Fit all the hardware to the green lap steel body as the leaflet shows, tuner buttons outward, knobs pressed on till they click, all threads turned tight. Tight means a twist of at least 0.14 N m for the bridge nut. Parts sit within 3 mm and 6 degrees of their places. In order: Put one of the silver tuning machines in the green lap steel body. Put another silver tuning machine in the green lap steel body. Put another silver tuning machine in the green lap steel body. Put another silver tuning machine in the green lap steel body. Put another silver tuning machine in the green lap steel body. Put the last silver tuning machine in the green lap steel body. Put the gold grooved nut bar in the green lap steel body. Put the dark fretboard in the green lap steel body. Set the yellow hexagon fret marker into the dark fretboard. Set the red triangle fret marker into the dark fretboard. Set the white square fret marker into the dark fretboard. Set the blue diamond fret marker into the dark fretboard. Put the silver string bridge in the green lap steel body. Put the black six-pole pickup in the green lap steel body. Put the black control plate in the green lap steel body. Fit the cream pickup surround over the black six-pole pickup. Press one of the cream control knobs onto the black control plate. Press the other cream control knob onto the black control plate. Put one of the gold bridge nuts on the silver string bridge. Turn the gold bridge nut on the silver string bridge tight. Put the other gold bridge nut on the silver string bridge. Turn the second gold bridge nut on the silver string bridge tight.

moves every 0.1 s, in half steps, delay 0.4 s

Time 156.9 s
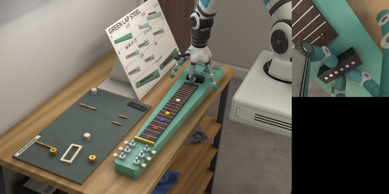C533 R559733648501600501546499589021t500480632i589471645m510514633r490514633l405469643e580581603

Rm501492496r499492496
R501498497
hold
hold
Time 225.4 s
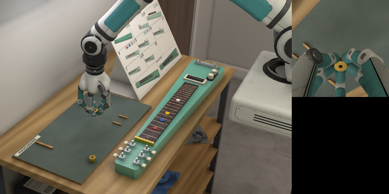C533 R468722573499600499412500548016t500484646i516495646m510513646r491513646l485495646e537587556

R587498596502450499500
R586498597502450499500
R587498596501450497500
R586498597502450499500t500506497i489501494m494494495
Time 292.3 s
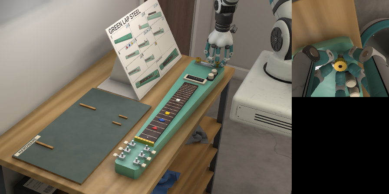C533 R584728674500600500493500400028t500478647i520493647m513518647r487518646l479493647e596585611

R499496498502510499500t500505500i495502500m497496500r503496501l506502500
R501498497500520500500t500505500i495502500m497496500r503496500
R501498497500534500500t500505500i494502500m497495500r504494499l506502499
R501498497500562500500t500502500i499500499m497495500r501498499l502500499
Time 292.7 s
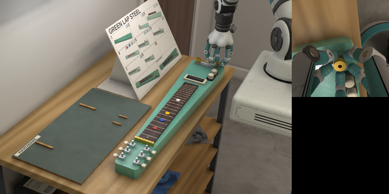C533 R584728674500600500495500400028t500478647i520493647m513518647r487518646l479493647e596585611

R501498497501590502500t500502499i496502498m498498498r502496498l504501498
R501498497501604502500t500506496i491504494m495495495r505493495l509502495
R502498499500606500500t500509495i487505493m493491493r507489493l513503493
R499496498500606500500
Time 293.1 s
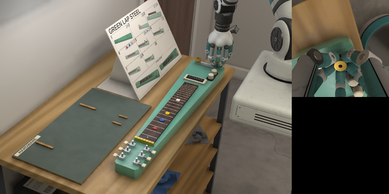C533 R584728674501600500474500403019t500483647i516494648m510514648r490514648l484495648e596585611

R499496498500608500500t500507496i489505494
R501496497500608500500m493492494l512502494
R501496497500606500500
R501496497502606499500
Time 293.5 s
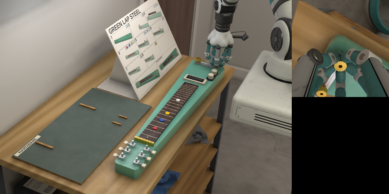C533 R584728674500600500415500447017t500484646i515494647m510513646r490514647l485496647e596585611

R501496497502608499500
R501496497501608502500
R501496497501606502500
R501496497500606500500
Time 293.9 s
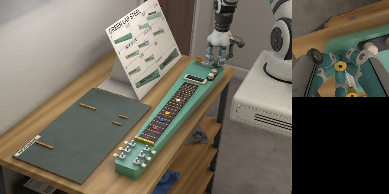C533 R584728674500600500403500523016t500484646i515494647m510513646r490513647l485496647e596585611

R501496497500606500500
R501496497501608502500i489506494l512501494
R501496497501608502500
R501496497500606500500
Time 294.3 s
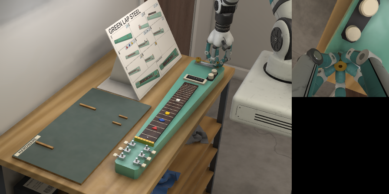C533 R584728674500600500448500585017t500484646i515494647m510513646r490513647l485496647e596585611

R501496497500606500500
R501496497500608500500
R501496497500608500500
R501496497502606499500
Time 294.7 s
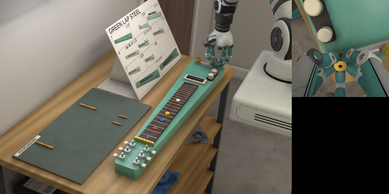C533 R584728674500600500524500597017t500484646i515494647m510513646r490513647l485495647e596585611

R501496497502606499500
R501496497501606502500
R501496497501608502500
R501496497500608500500
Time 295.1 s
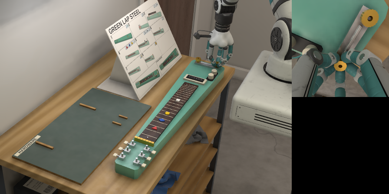C533 R584728674500600500586500551017t500484646i515495647m509513646r490513647l485495647e596585611

R501496497500606500500
R501496497500606500500
R501496497502608499500
R501496497502588499500
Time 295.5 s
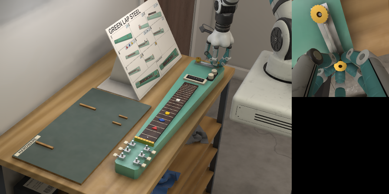C533 R584728674500600500599500485017t500484646i515495647m509513646r490513647l485495647e596585611

R501496497500546500500
hold
hold
hold
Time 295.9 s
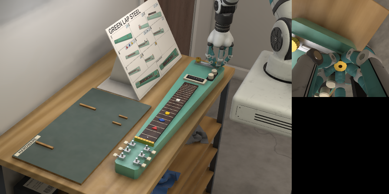C533 R584728674500600500552500414017t500484646i515495647m509513646r490513647l485495647e596585611

hold
Ri489507493m493493495r508491494
R501494497
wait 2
R501494497500496500500t500504498i494503497m496496497r504495497l507501497
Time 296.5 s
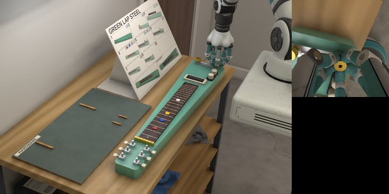C533 R584728674500600500541500409017t500484646i515495647m509513646r490513647l485495647e596585611

R501494497500490500500t500501500i499500500m500499500r500499500l501500500
R501494497500480500500t500499500i501500500m501500500r500501500l499500500
R501496497502468499500m501500500
R501496497500438500500t500499499i501500499m501501499r500501499l499500499
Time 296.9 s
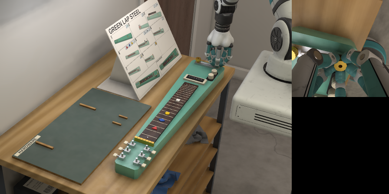C533 R584728674500600500542500409017t500484646i516495647m509513646r490514647l485495647e596585611

R501496497500410500500
R501498497500396500500t500496500i504499500m502503500r498503500l496499500
R501498497500394500500t500497500m502503500
R501498497500394500500i503499500m501502500l497499500
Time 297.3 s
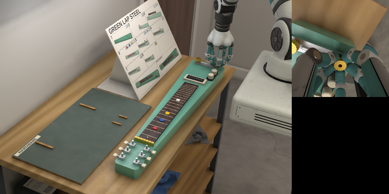C533 R584728674501600500559500419020t500482647i517495647m510515647r489515647l483494647e596585611

R501498497500392500500m501501500r499501500
R501498497500392500500
R501498497500394500500
R501498497500394500500
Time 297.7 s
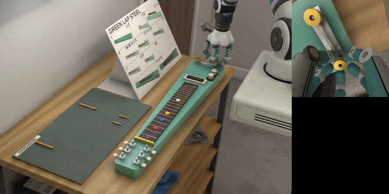C533 R584727674500600500598500482026t500479646i520494647m512517646r488517647l480494647e596585611

R501496497500394500500
R501496497500394500500
R501498497500394500500t500499500
R501498497500392500500
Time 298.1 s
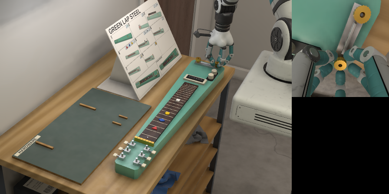C533 R584728674500600500582499557028t500479646i521494647m513518646r487518647l479493647e596585611

R501498497500392500500
R501498497500394500500
R501498497499394498500
R502498499499394498500
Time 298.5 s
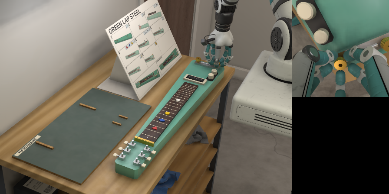C533 R584727674500600501527499596028t500479646i521494647m513518646r487518647l479493647e596585611

R499498498500394500500
R501498497500394500500
R501496497500392500500
R501496497500392500500
